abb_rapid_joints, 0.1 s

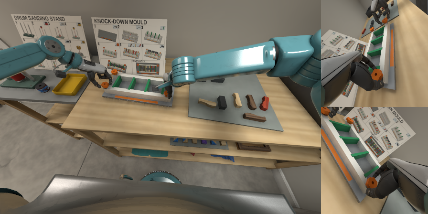R joints 108 18 -109 106 54 -66 88, 521 -3 901, 0 0 -100, 97 23 0, 24, tips 13 20 124, 14 73 125, 7 45 63. L joints 93 62 -89 84 111 -57 -45, 556 325 900, -1 2 -100, -53 85 3, 24, tips 15 -20 125, 17 -73 125, 7 -45 63. Torso joints 248. Base. Camera 164 5 1290, 57 4 -82, 7 -100 0
T_ROB_R: MoveAbsJ [108.5,17.7,-108.6,105.9,54.1,-65.8,87.5], vmax, fine, tool0;
T_ROB_R: g_MoveTo 24.1;
T_ROB_R: Set_thumb [12.8,19.7,124.2];
T_ROB_R: Set_index [14.3,72.9,125.3];
T_ROB_R: Set_middle [6.5,44.8,62.9];
T_ROB_L: MoveAbsJ [93.3,62.2,-89.0,84.1,111.3,-57.0,-44.6], vmax, fine, tool0;
T_ROB_L: g_MoveTo 23.7;
T_ROB_L: Set_thumb [15.3,-20.2,124.8];
T_ROB_L: Set_index [16.6,-73.1,125.3];
T_ROB_L: Set_middle [6.7,-44.7,62.8];
Set_torso [247.5];
Set_base [0.0,0.0,0.0];

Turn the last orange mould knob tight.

T_ROB_R: MoveAbsJ [109.0,22.8,-110.0,104.9,59.5,-49.2,62.7], vmax, fine, tool0;
T_ROB_R: Set_thumb [13.7,19.7,124.2];
T_ROB_R: Set_index [14.3,73.3,125.3];
T_ROB_R: Set_middle [6.6,43.8,67.9];
T_ROB_L: MoveAbsJ [96.4,67.0,-94.1,96.1,93.0,-46.4,-10.0], vmax, fine, tool0;
T_ROB_L: g_MoveTo 24.7;
T_ROB_L: Set_thumb [15.2,-19.5,124.8];
T_ROB_L: Set_index [16.6,-73.3,125.3];
T_ROB_L: Set_middle [6.7,-44.7,63.8];
